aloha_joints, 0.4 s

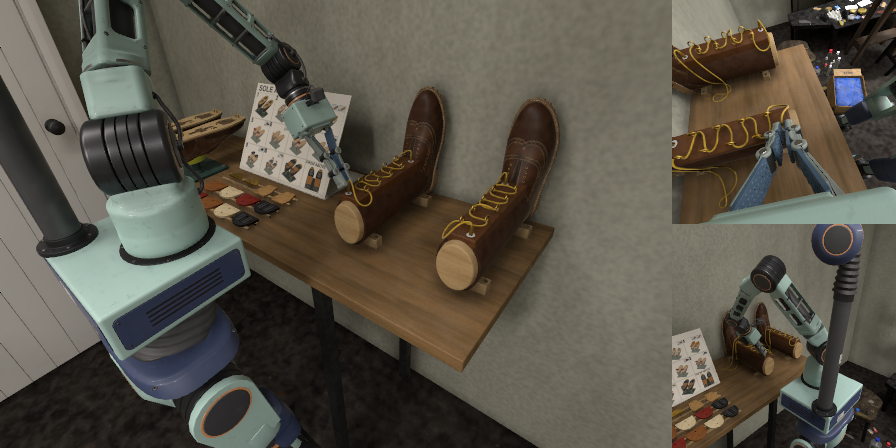R joints -60 36 -52 122 -11 46 110, 403 -49 171, -5 -60 -80, -100 2 4, 6. Torso joints 439. Base. Camera -147 -558 534, 60 59 -54, 66 -75 -8
[-1.045, 0.621, -0.904, 2.122, -0.193, 0.804, 1.926, 0.04, 0.439, 0.000, 0.000, 0.000]

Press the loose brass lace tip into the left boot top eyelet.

[-1.038, 0.629, -0.897, 2.122, -0.186, 0.793, 1.925, 0.00, 0.439, 0.000, 0.000, 0.000]
